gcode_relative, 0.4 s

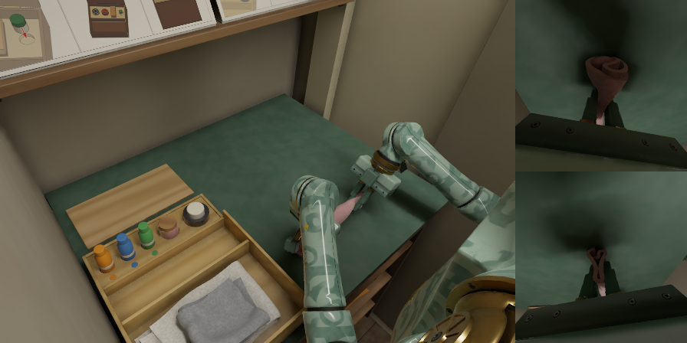R 396 -185 827, 10 44 -89, -99 2 -11, 12. L 398 -32 826, 10 -33 -94, 99 -2 12, 13. Base. Camera 135 416 1495, 53 -50 -69, -66 -75 4

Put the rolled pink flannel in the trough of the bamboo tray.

T1 G91 G1 X16.8 Y25.3 Z59.2 A-0.2 B-10.7 C0.0 S9.0
T2 G91 G1 X15.6 Y23.1 Z59.8 A8.1 B-16.5 C0.7 S8.8
